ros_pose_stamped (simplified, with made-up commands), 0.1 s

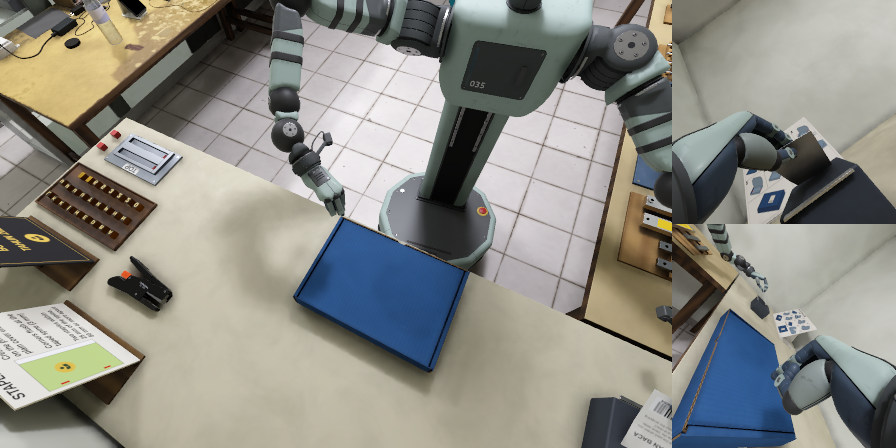R 514 -247 958, 23 35 -91, 50 76 41, 0, tips 18 37 68, 15 39 104, 5 36 62, -8 34 56. L 679 412 931, 76 -45 -47, -49 8 -87, 0, tips 13 -38 103, 18 -46 105, 4 -48 105, -11 -51 101. Base. Camera 866 -82 1606, -43 -22 -87, -35 94 -6
right_pose: {position: {x: 0.5143, y: -0.2467, z: 0.9576}, orientation: {x: 0.277, y: 0.937, z: 0.203, w: 0.060}}
right_gripper: {position: 0.0000}
right_thumb: {thumb_x: 0.0179, thumb_y: 0.0367, thumb_z: 0.0676}
right_index: {index_x: 0.0146, index_y: 0.0391, index_z: 0.1042}
right_middle: {middle_x: 0.0054, middle_y: 0.0364, middle_z: 0.0622}
right_ring: {ring_x: -0.0083, ring_y: 0.0339, ring_z: 0.0556}
left_pose: {position: {x: 0.6794, y: 0.4118, z: 0.9311}, orientation: {x: -0.490, y: 0.704, z: -0.467, w: 0.215}}
left_gripper: {position: 0.0000}
left_thumb: {thumb_x: 0.0129, thumb_y: -0.0383, thumb_z: 0.1033}
left_index: {index_x: 0.0181, index_y: -0.0464, index_z: 0.1050}
left_middle: {middle_x: 0.0038, middle_y: -0.0482, middle_z: 0.1050}
left_ring: {ring_x: -0.0105, ring_y: -0.0509, ring_z: 0.1014}
base: {forward: 0.0000, left: 0.0000, turn_left: 0.000}

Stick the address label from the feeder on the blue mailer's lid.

right_pose: {position: {x: 0.5146, y: -0.2468, z: 0.9574}, orientation: {x: 0.277, y: 0.937, z: 0.203, w: 0.061}}
right_thumb: {thumb_x: 0.0182, thumb_y: 0.0368, thumb_z: 0.0677}
right_index: {index_x: 0.0139, index_y: 0.0406, index_z: 0.1046}
right_middle: {middle_x: 0.0054, middle_y: 0.0363, middle_z: 0.0621}
right_ring: {ring_x: -0.0087, ring_y: 0.0338, ring_z: 0.0553}
left_pose: {position: {x: 0.6793, y: 0.4116, z: 0.9567}, orientation: {x: -0.490, y: 0.704, z: -0.468, w: 0.215}}
left_thumb: {thumb_x: 0.0138, thumb_y: -0.0457, thumb_z: 0.1003}
left_index: {index_x: 0.0174, index_y: -0.0391, index_z: 0.1023}
left_middle: {middle_x: 0.0039, middle_y: -0.0454, middle_z: 0.1038}
left_ring: {ring_x: -0.0106, ring_y: -0.0507, ring_z: 0.1014}
